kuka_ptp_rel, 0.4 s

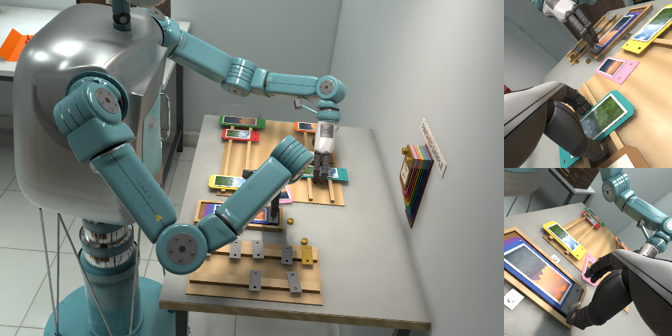R joints 49 28 -35 106 76 -91 -39, 447 -103 56, 0 0 -100, -1 100 0, 66, tips 15 6 124, 21 87 125, 4 87 125. L joints 64 19 -43 66 77 -84 -60, 565 102 16, 0 0 -100, -1 100 0, 64, tips 15 -7 125, 21 -87 125, 4 -86 125. Torso joints 271. Base. Camera 390 -1080 808, 0 83 -56, 100 5 7

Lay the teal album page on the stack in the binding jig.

R: PTP_REL {A1 -1.45, A2 8.00, A3 6.33, A4 3.27, A5 7.41, A6 -3.03, A7 -2.54}
L: PTP_REL {A1 -0.05, A2 0.07, A3 0.02, A4 0.14, A5 0.01, A6 -0.02, A7 0.05}
L: GRIP(51.5)
L: SET_thumb({thumb_x 0.0, thumb_y -3.7, thumb_z 0.0})
L: SET_index({index_x 0.0, index_y 4.2, index_z 0.0})
L: SET_middle({middle_x 0.0, middle_y 3.7, middle_z 0.0})
